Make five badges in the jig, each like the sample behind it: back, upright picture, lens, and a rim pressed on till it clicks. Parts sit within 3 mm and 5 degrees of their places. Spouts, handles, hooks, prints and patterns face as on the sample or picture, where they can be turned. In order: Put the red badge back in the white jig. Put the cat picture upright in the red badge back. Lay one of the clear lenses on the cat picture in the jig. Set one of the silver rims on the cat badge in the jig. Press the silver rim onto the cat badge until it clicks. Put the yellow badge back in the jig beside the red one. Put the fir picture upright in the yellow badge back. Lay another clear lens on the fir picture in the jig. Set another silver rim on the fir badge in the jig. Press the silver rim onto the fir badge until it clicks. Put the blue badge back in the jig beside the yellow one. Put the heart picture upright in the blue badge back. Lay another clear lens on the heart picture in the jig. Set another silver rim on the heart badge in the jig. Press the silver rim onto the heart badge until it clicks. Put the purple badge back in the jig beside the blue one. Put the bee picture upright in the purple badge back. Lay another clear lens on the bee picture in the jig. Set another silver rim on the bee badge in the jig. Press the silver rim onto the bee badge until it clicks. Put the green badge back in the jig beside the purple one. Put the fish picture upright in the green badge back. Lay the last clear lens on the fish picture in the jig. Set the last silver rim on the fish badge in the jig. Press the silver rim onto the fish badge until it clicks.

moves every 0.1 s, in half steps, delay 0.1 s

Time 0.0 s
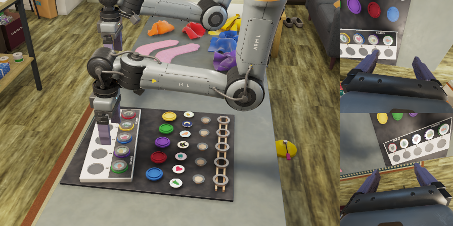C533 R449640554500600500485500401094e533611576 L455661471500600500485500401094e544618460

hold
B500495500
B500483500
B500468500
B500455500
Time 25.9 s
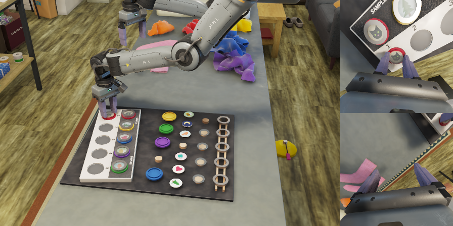C533 R460655621500600500431500428094e545627627 L438703558500600500428500430037e513619517

L500500500
hold
L500500500500500500510
hold
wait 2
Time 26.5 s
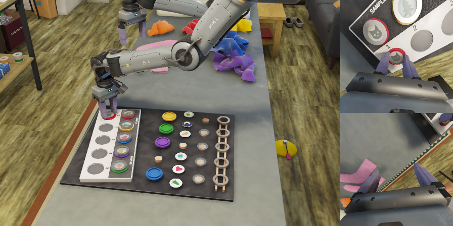C533 R460655621500600500431500428094e545627627 L438703558500600500428500430037e513619517

hold
hold
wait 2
L502488499
L508478499500500500511
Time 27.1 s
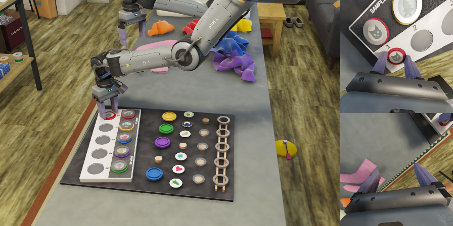C533 R460655621500600500431500428094e545627627 L438703558500600500428500430047e513619517

L528474496
L556474495
L580482493
L597490492
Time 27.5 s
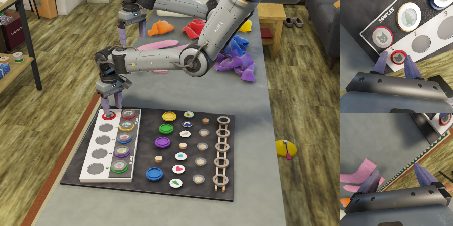C533 R459655621500600500431500428094e545627627 L444697557500600500428500430047e521624514

L603496492
L603500492
L603502492
L603502492
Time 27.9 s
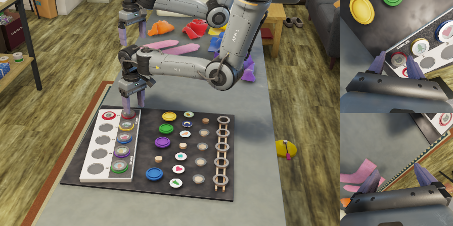C533 R460655621500600500431500428094e545627627 L466696556500600500429500430058e541631506

L603500492
L603500492
L603502492
L601502492
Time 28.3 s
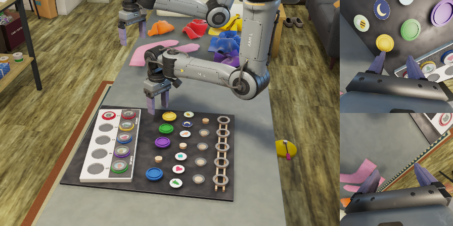C533 R460655621500600500431500428094e545627627 L489696554500600500429500430058e557633495

L601500492
L600500490
L600500490
L601500492
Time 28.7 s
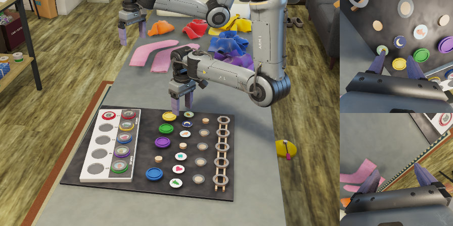C533 R460655621500600500431500428094e545627627 L511696552500600500429500430058e567630481

L601502492
L599504493
L595508492
L584514492
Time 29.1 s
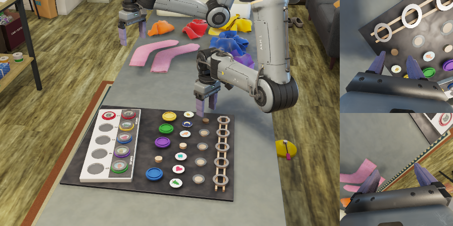C533 R460655621500600500431500428094e545627627 L534696550500600500429499430058e566626467

L560520496
L535524498
L517520500
L506512500
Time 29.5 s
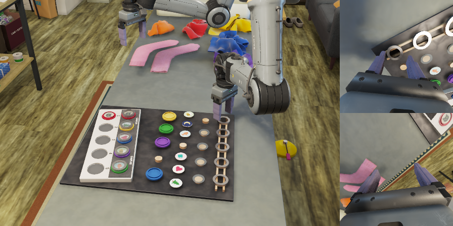C533 R460655621500600500431500428094e545627627 L547700549500600500429499430058e561625462

hold
hold
hold
L500512500
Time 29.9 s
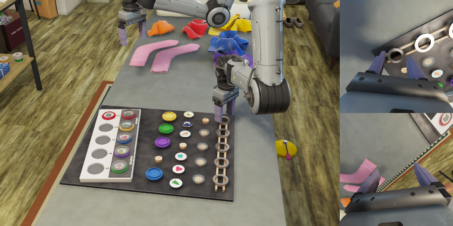C533 R460655621500600500431500428094e545627627 L548702549500600500429500430058e561625462

L500522500e513502508
L501518502
L503510501
hold
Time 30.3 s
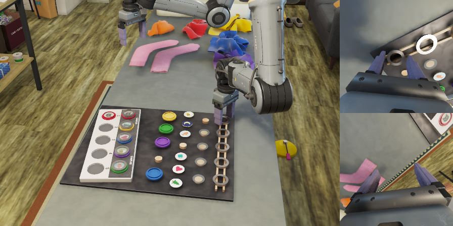C533 R460655621500600500431500428094e545627627 L548705549500600500429500430058e563625464

hold
L500500500500500500479
hold
hold
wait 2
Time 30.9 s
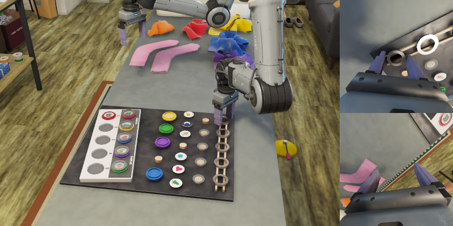C533 R460655621500600500431500428094e545627627 L548706549500600500429500430058e563625464

hold
hold
hold
L498488501
L494474500
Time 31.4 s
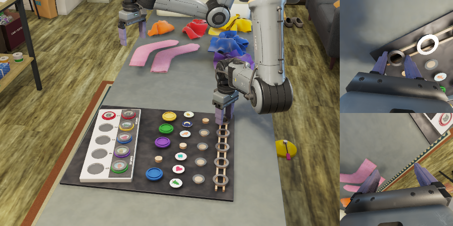C533 R460655621500600500431500428094e545627627 L548706549500600500429500430047e563625464

L475466500
L453462504
L427468509
L408480509
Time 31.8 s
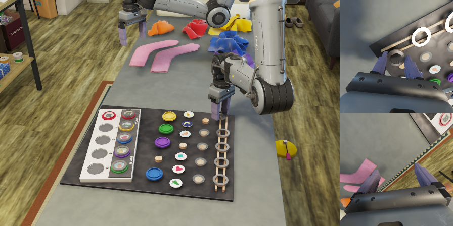C533 R460655621500600500431500428094e545627627 L542699549500600500428500430047e564625464

L399492508
L397498508
L395498509
L396498506
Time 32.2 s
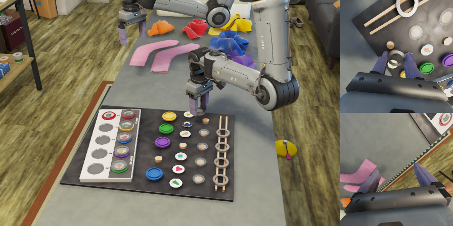C533 R460655621500600500431500428094e545627627 L521696551501600500429500430047e569629476

L396500506
L395500509
L395498509
L397498508
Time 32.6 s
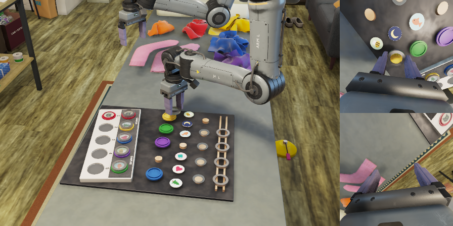C533 R460655621500600500431500428094e545627627 L498696553500600500428500430047e563632490

L397500508
L395500509
L397500508
L397500508
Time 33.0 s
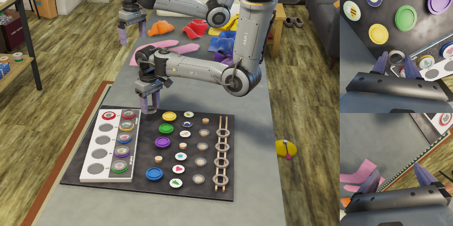C533 R460655621500600500431500428094e545627627 L475696555501600500428500430047e548632502

L397500508
L397500508
L403506508
L415510506
